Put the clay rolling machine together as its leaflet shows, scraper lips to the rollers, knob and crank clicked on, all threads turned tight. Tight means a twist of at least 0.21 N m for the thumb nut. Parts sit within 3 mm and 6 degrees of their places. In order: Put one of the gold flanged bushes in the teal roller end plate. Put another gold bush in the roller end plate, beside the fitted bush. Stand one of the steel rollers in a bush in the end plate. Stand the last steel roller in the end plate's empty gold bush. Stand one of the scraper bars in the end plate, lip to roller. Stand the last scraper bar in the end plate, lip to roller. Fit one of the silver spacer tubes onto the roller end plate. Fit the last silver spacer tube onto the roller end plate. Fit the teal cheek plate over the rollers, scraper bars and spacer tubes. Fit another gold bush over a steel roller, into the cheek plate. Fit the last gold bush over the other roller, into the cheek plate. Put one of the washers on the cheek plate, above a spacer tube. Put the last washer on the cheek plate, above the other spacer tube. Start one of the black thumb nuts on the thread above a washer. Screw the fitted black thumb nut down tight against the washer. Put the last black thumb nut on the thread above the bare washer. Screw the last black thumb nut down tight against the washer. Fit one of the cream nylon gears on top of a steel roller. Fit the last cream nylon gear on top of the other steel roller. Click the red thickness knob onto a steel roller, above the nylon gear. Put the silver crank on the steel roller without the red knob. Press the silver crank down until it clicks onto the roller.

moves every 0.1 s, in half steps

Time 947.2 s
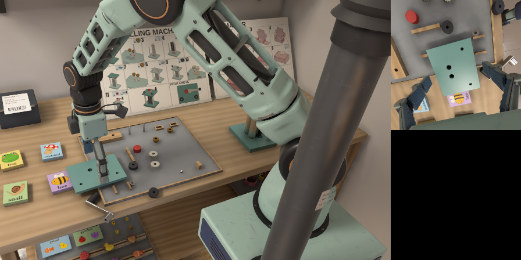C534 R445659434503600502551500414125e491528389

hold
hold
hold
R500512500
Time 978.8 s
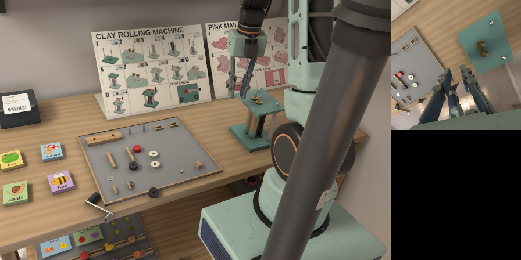C534 R540620482501600500598500518026e547504408

R420522435500532500500
R422524436500530500500
R422526436499530501500
R423528438499530501500
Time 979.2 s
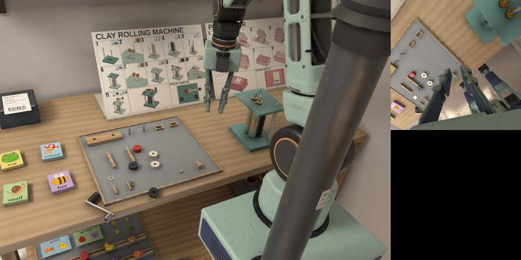C534 R523626468501600500600499495026e542502401

R422530436499532501500
R422532436499532501500
R422534436499530501500
R424534439499530501500
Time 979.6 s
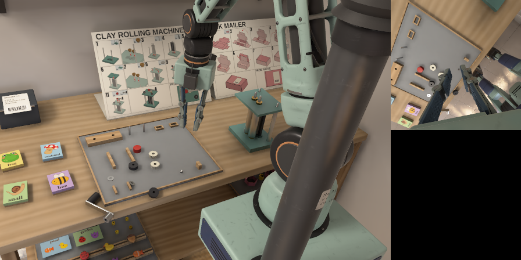C534 R506633454501600500596499472026e536502397

R424536439500532500500
R423540441500532500500
R424542442499530501500
R426546443500530503500e442520488
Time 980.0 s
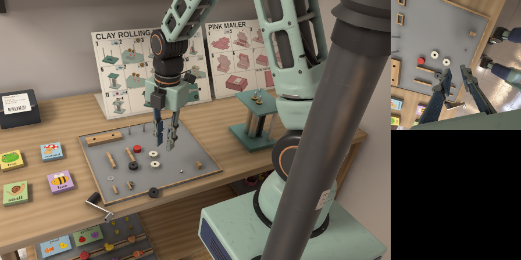C534 R489642441501600500587499450026e526505396

R428548444501530501500
R431554447500530500500
R438560454499530501500
R454562469500526503500
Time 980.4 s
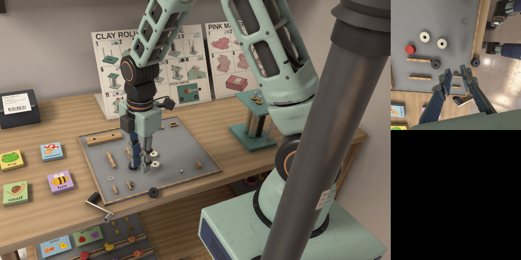C534 R475655431501600500573499432026e511512393

R474554481501520501500
R490530493
R496510498499502501500
hold
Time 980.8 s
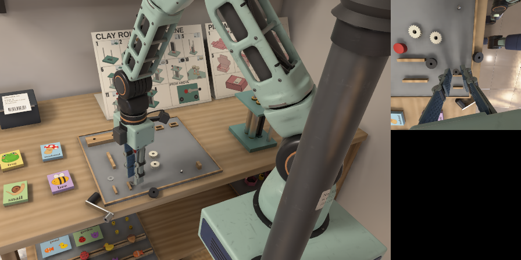C534 R472660429501600500569499427026e505516394

hold
hold
R500504500
R500512500
R500514500
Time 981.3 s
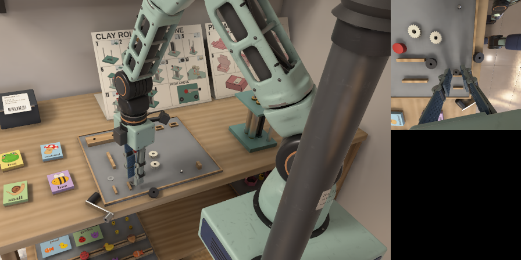C534 R472662429501600500569500427026e505517395

R500512500
R500510500
R500510500
R500506500
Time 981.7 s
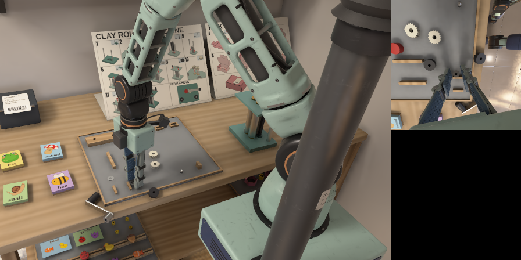C534 R472664429501600500569499427026e503518396

hold
hold
R500500500500500500487
hold
hold
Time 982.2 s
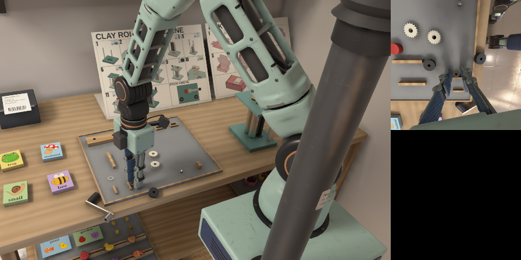C534 R472664429501600500569499427020e503518396

hold
hold
hold
hold
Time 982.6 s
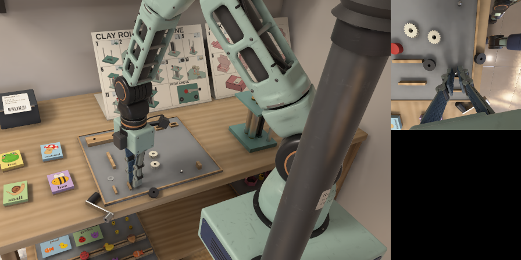C534 R472664429501600500569499427013e503518396

hold
R500500500500500500513
hold
hold
hold
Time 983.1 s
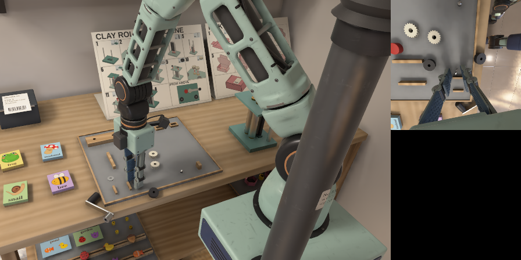C534 R472664429501600500569499427026e503518396

hold
hold
R500484500
R500470500
R500476500
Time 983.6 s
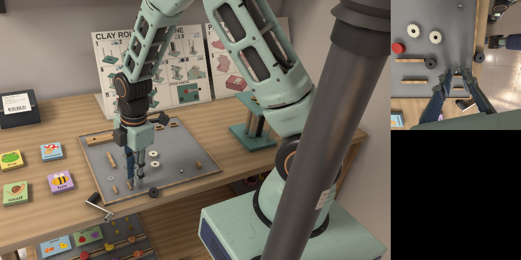C534 R472661429501600500569500427026e505516395

hold
hold
hold
hold
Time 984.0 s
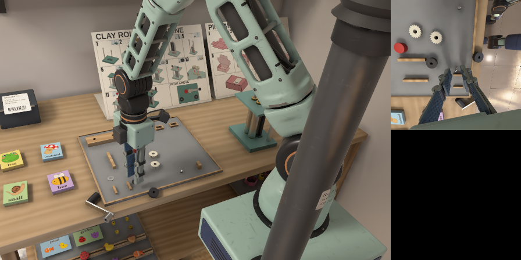C534 R472660429501600500569499427026e505516394

R500482500
R500460500500500500540
R501440499500500500540
R501432499500500500540
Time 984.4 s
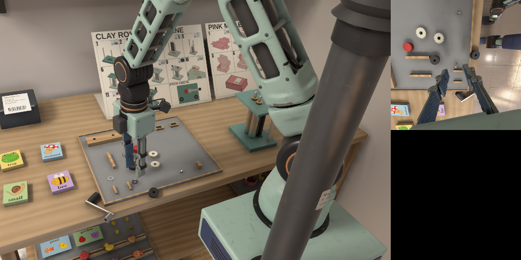C534 R472650429500600500569500427046e510512391

R501440499500500500540
R500456500500500500537
R499478501
hold
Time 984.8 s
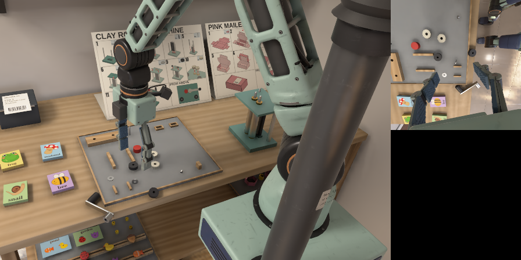C534 R472642429500600500569500428090e516507387

hold
hold
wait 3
R502514493504474504460
R505528487508446509460
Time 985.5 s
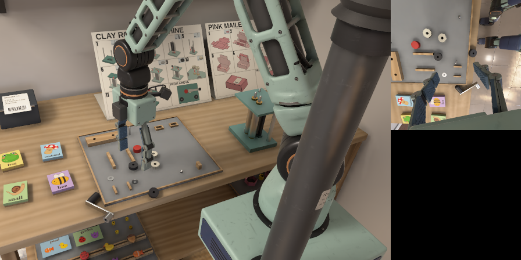C534 R472644428499600501574501433089e516507388

R507534490508434512460
R510536502507434513460
R508540509504432513460
R504538507502432514469
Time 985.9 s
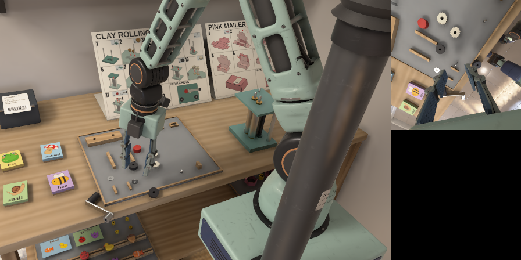C534 R474652428489599503597511477042e519508396

R500534500501434516500
R500530492499440514500
R497516494500464508500
hold
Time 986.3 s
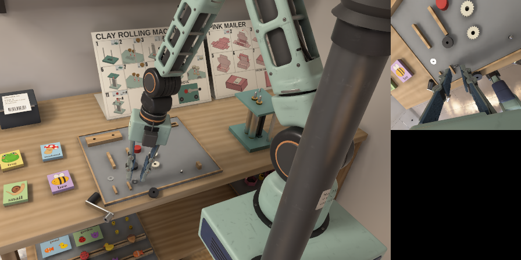C534 R474658427480598497596520517025e524511409

R499500499500498500500
hold
hold
hold
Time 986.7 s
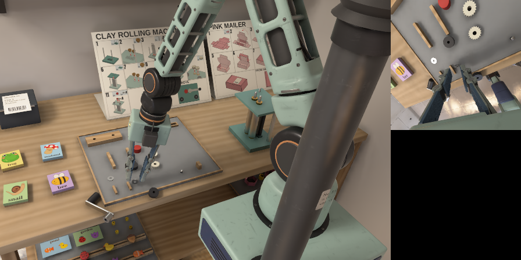C534 R474658427480598496596520518025e524511409

R501512499
R501524499
R500522500
R499514501
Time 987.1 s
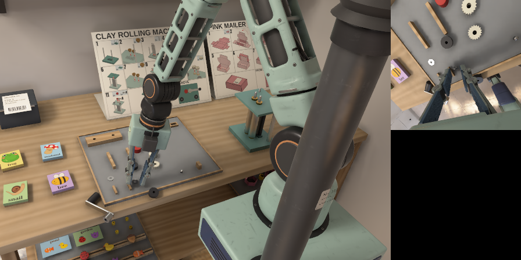C534 R474662427480598496596520518025e522514412

R500510500
R500510500
R500506500
hold
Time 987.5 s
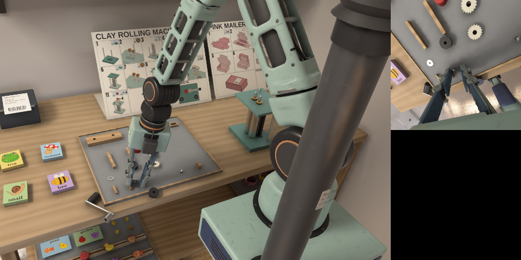C534 R474664427480598496596520518025e521515413

hold
R500500500500500500495
hold
hold
hold
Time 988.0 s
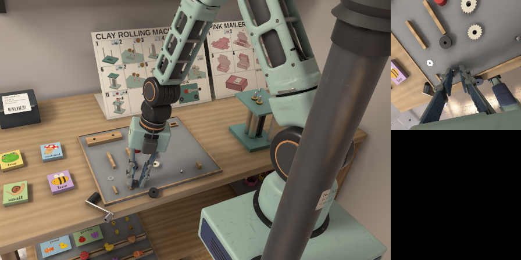C534 R474664427480598496596520518020e521515413

R500500500500500500493
hold
hold
hold
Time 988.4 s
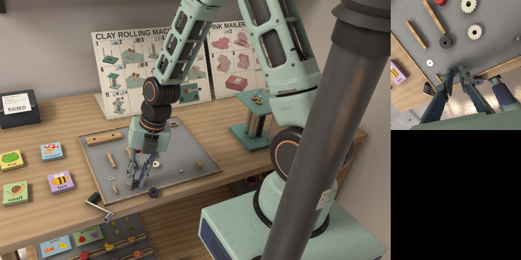C534 R474664427480598496596520518016e522515413

R500502500500500500495
hold
hold
R506474503493506498500
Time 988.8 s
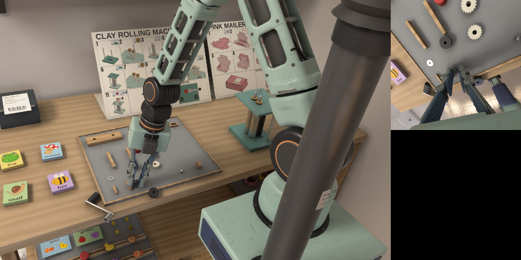C534 R474664427480598497596520518016e522515413

R515448510486516497500
R540438526477528496500
R568442538469538496500
R585450547463544499500
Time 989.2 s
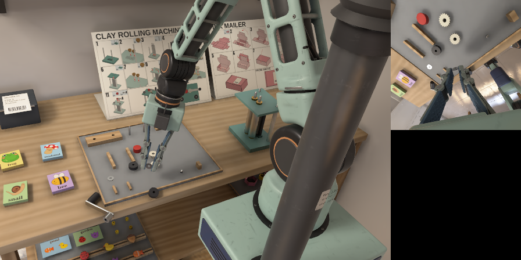C534 R485650433480596483598519491016e533509412

R590458547462544500500
R592464546463544504500
R594466549463546507500
R593468547464544511500
